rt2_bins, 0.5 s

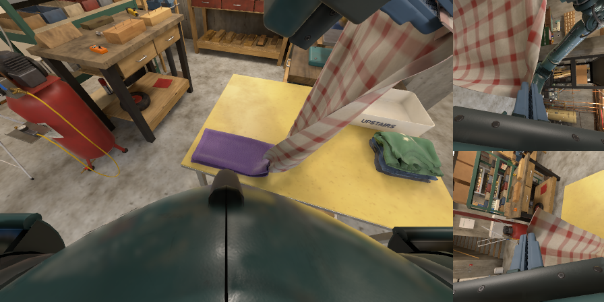R 512 -274 1345, 65 63 -41, 15 -64 -75, 2. L 258 -161 1294, 8 -93 -37, -39 -37 84, 3. Base. Head 0 54. Camera 102 0 1325, 58 0 -81, 0 -100 0

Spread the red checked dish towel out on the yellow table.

0 127 128 128 128 128 128 255 128 128 128 128 128 128 245 128 128 128 128 128
